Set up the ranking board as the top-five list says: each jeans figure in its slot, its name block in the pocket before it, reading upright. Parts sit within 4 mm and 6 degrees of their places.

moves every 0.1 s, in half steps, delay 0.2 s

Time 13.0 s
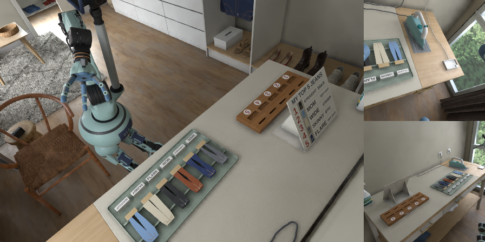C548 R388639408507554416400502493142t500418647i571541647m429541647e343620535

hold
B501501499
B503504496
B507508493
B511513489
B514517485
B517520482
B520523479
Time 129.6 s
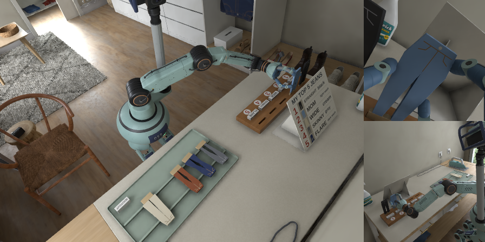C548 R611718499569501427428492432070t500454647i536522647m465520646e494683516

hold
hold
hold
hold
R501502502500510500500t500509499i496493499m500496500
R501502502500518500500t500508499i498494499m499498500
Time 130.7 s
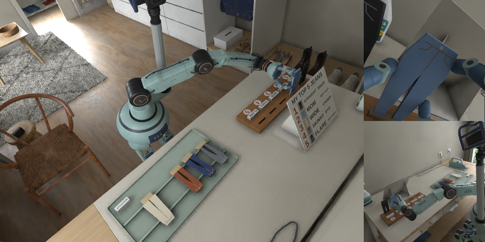C548 R611720499562501422422493438072t500454647i538523647m464521646e495690519

Rt500495500i504502500m496502500
Rt500494500i507503500m491505500
Rt500497500i505502500m493504500
Rt500501500
hold
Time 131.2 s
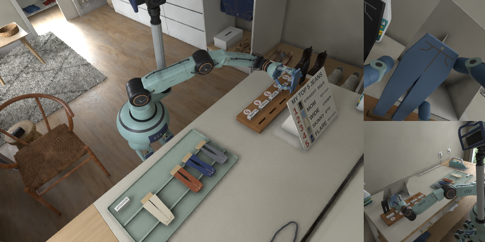C548 R611720499562501422422493438083t500448647i542525647m459524647e495691519

R493500506
R487498512i500499500
R484488517500492500500
R482480517500486500500
R482474516500488500500
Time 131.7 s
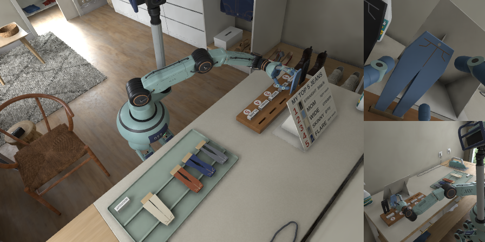C548 R609719501563501422422493437086t500449647i544525647m456525647e495689520

R487474512500494500500
R493482506
hold
hold
hold
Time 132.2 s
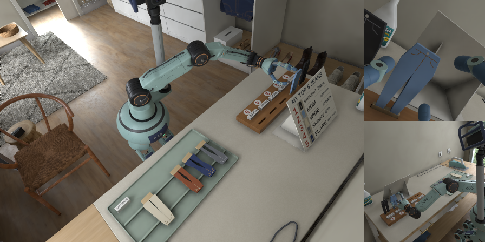C548 R606714504568501427427493432085t500449647i544525647m456525647e491676518

R492496500499498502500
R482492497500496506500t500497500i502502500m498501500
R467488486501492510500
R452486476502488514500m498501500
R439488461508484514500
R429492447514482513500
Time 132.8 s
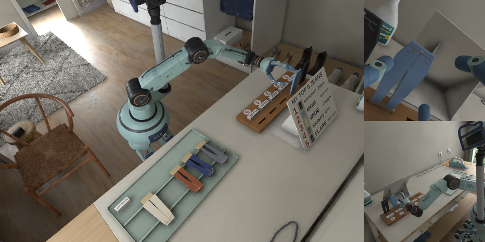C548 R602712503571503429430489429088t500448647i545526647m455526647e488668516

R424496436520484511500
R420500431522486512500
R419504427524490512500
R419504425525494509500
R423504426525498508500
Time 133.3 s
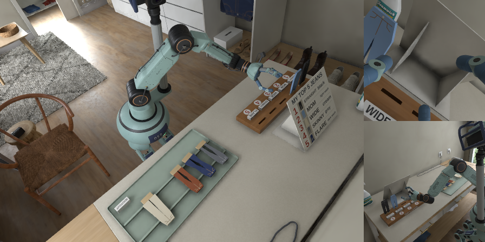C548 R583711489580520443444492418090t500447647i546527647m454526647e472642500

R422504422525500508500
R425504423525502508500
R425506423526504505500
R425506423526508505500
R427506425524510506500
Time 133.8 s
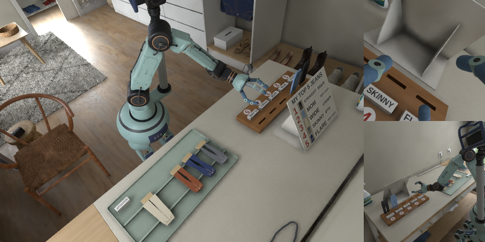C548 R561713468579538453446508416090t500447647i546527647m454526647e452627485

R427506425522512506500
R425506423522514506500
R424506422522514506500
R427508423522516506500
R427508423522518506500
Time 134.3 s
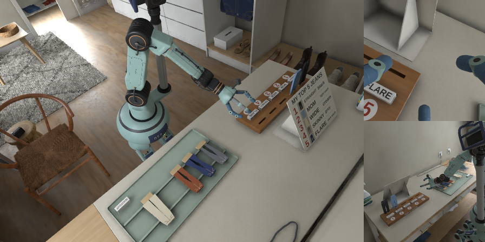C548 R540715448573552456438524425090t500447647i546527647m454526647e434620479

R427508423521520507500
R424508422521522507500
R424508422521522507500
R428508422521522507500
R425510419521522509500
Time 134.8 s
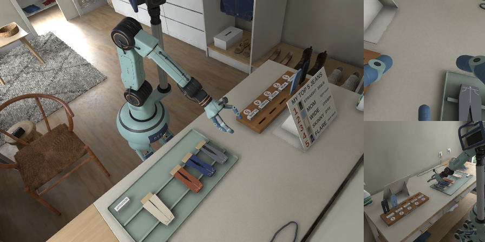C548 R519717427563565457426534443090t500447647i546527647m454526647e422617479

R424514420521524509500
R424514420521524509500
R424514420522524511500
R424514420520524513500
R424516422520524513500
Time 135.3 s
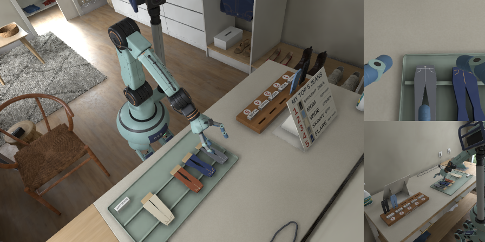C548 R499720406549578461414538467090t500447647i546527647m454526647e421617479

R425514423522522512500
R426512421523522514500
R426514421523522514500
R428516422523522514500
R428516420523520516500
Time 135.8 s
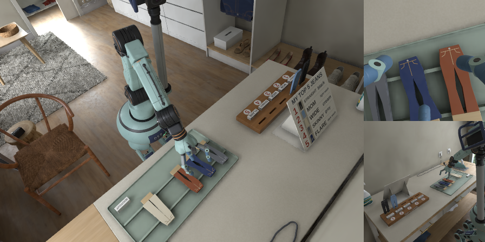C548 R478723384532590470405531494090t500447647i546527647m454526647e425620468

R426516421523520516500
R429518424523520516500
R428520422524520520500
R431524424522518521500
R440524436515514517500
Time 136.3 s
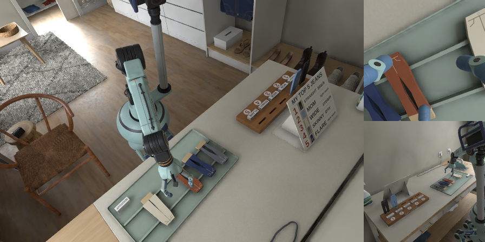C548 R457728364514598487403516519090t500447647i546527647m454526647e428630447

R451522449509512510500
R466518466504508505500
R482512480501504502500
R493506491
hold
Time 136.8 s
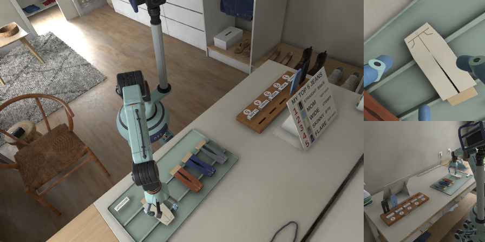C548 R442733348501600500405501532090t500447647i546527647m454526647e427644429

R500500500
hold
hold
R500506500
R500516500
R500526500501500502500
